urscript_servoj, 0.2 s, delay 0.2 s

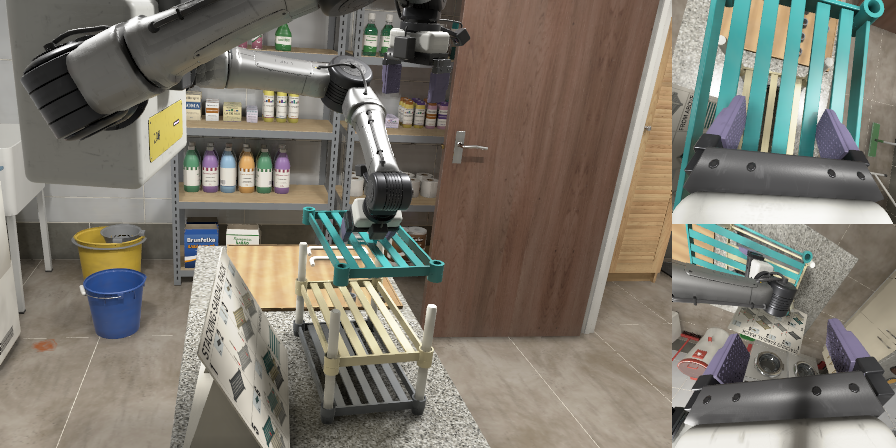R joints 119 3 -104 78 -59 84 26, 511 76 1436, 1 2 -100, 69 -72 -1, 94. L joints 86 22 -118 97 83 -104 1, 459 194 1118, -15 67 -73, 97 23 0, 84. Torso joints 745. Base. Camera 364 -1010 1567, 2 94 -34, 100 0 7
servoj([2.0773, 0.0540, -1.8134, 1.3570, -1.0295, 1.4699, 0.4517]) # right
rq_move(0) # right
servoj([1.5093, 0.3832, -2.0674, 1.6921, 1.4481, -1.8166, 0.0128]) # left
rq_move(28) # left
set_torso([0.745])
set_base([0.000, 0.000, 0.0000])

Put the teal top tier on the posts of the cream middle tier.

servoj([2.0762, 0.0545, -1.8140, 1.3582, -1.0309, 1.4676, 0.4521]) # right
servoj([1.4912, 0.2505, -2.1085, 1.6169, 1.5125, -1.7699, 0.0738]) # left
rq_move(55) # left
